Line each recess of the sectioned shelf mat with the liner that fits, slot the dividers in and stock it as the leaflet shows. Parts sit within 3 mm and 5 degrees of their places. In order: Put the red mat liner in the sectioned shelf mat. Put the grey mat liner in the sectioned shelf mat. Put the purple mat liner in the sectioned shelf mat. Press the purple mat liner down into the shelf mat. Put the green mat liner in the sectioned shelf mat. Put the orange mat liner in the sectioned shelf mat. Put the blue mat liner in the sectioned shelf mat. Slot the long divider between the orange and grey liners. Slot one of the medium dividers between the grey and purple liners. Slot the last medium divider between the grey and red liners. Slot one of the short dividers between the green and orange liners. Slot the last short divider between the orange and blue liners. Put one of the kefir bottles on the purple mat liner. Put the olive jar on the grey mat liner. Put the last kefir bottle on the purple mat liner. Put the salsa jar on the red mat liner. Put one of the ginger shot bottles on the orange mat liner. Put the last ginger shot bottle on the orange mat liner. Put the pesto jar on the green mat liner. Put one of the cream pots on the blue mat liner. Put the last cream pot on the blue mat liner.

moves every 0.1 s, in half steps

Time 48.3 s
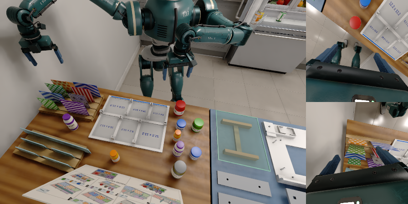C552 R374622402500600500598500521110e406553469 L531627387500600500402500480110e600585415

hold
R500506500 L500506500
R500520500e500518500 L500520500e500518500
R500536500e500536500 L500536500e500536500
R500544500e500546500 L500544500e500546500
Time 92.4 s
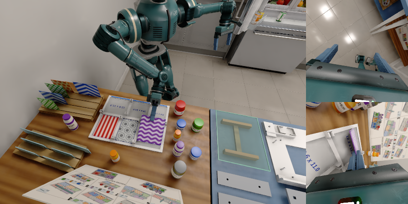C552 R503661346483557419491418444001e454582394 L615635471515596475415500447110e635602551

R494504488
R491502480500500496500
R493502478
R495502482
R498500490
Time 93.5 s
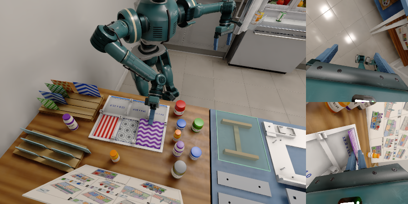C552 R502661341485557419489418444012e452583394 L615635471515596475415500447110e635602551

R500500500500500500540
R500500500500500500540
R500500500500500500540
R500500500500500500540
R500500500500500500540
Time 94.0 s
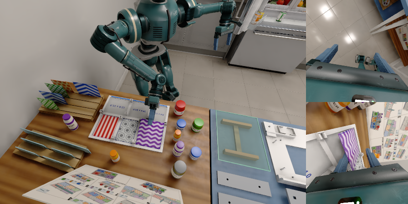C552 R502661341485557419488418444057e452583394 L615635471515596475415500447110e635602551

R500500500500500500540
R500500502500500500540
R500500502500500500535
hold
hold
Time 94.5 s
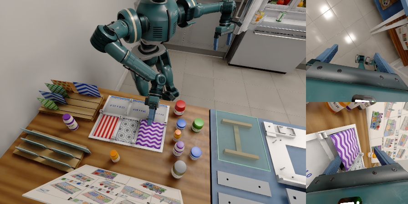C552 R502661341485557419489418444098e452583394 L615635471515596475415500447110e635602551

hold
R500500498
R500500494
R500502494
R502504506
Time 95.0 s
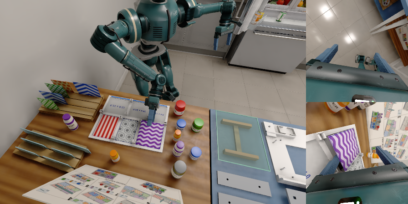C552 R502661340485557419488418444110e452583394 L615635471515596475415500447110e635602551

R505504522
R505504526
R505502522
R503498518
R503494516
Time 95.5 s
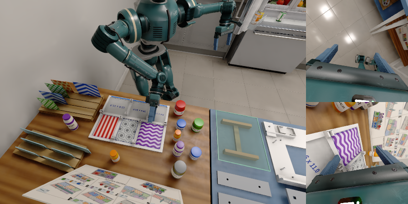C552 R503662346485557419489418444110e453583394 L615635471515596475415500447110e635602551

hold
hold
hold
R500478500
R500454502
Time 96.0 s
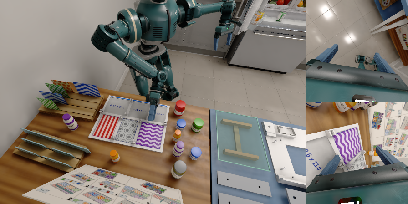C552 R503661347485557419489418444110e452582394 L615635471515596475415500447110e635602551

R494444502502500500500
R484450505506500500500
R458452509510500498500e427484526
R434450516514500498460e397492537
R417450521518500497460e380504550
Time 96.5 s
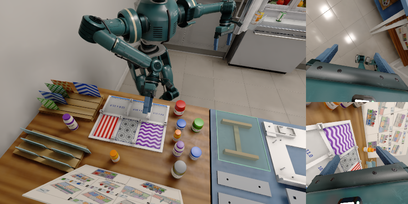C552 R495646349486562423488422439110e437576401 L615635471515596475415500447110e635602551

R411452523518500497460
R413460523518500497500
R421472521516500497500
R442494516514500498500
R464510509510502500460
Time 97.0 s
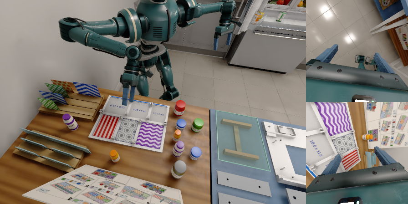C552 R474637354489573433486432428097e410586415 L615635471515596475415500447110e635602552

R484512505506502502460
R494504500500502500460
R498500500500500500460
R500500500500500500460
hold
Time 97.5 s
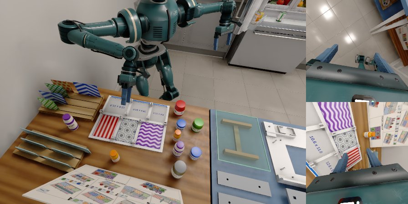C552 R472639355488575435486434426052e408589416 L615635471515596475415500447110e635602551

hold
R496498498
R490496494500502502500
R482492489500504504500
R475488483500504506500
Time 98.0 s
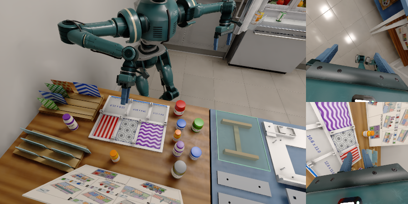C552 R470638354486575435486434427030e408589416 L615635471515596475415500447110e635602551

R469486479500504508500e496494506
R459482477500506510500e496490508
R451478476500506510500e490490514
R443476474502508510500e492494512
R437474474504510512500e490496512
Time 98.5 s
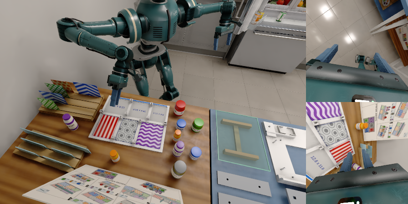C552 R459633348477574437487433427030e406588419 L615635471515596475415500447110e635602551

R429474474504510514500e492494512
R421472476506510514500e489494516
R415470479506512512500e487496518
R409470483508512510500e487500518
R406472487512512510500e487500518
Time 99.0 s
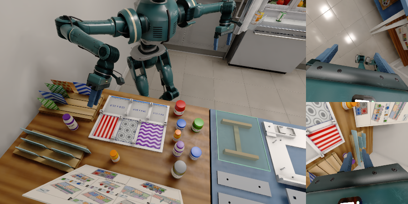C552 R438626342463574444487437424030e403587423 L615635471515596475415500447110e635602551

R402474493514512508500e487502518
R400478499516512505500e487504518
R398482505516510503500e485504522
R398488513518510501500e487506518
R400492517518508499500e487508518
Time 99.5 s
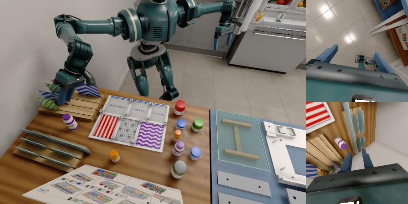C552 R412620342456580459482448417030e399588428 L615635471515596475415500447110e635602551

R405498523520508497500e487512518
R409502527520506495500e487514518
R415508531522504491500e488516514
R421512535522502487500e490516510
R427518536520500485500e490518510
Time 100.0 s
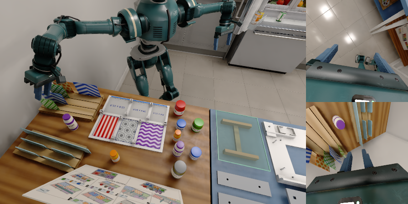C552 R389621349460589477475466409030e396592433 L615635471515596475415500447110e635602551

R435520536518498485500e490520512
R441524536518498485500e492522510
R449526536517496483500e494520508
R457528533515496481500e496520504
R463528533513494482500e496518502
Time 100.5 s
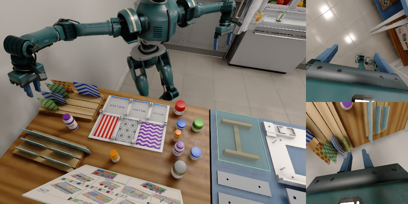C552 R374628358475596490474484405030e394597435 L615635471515596475415500447110e635602551

R469528531511494482500e496518504
R473526527509494484500e498518504
R479524525507494484500e498514502
R485522522508494486500e498514500
R487520518506494488500e500510502
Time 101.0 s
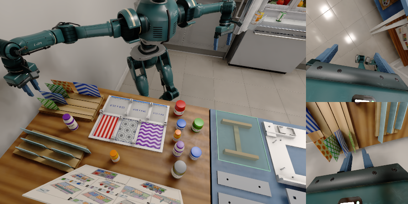C552 R367635365491600497478495402030e393601436 L615635471515596475415500447110e635602551

R491518516504494488500e498510500
R490514514504496490500e500510498
R494510510502496492500e500506500
R496510508502496494500e500504502
hold
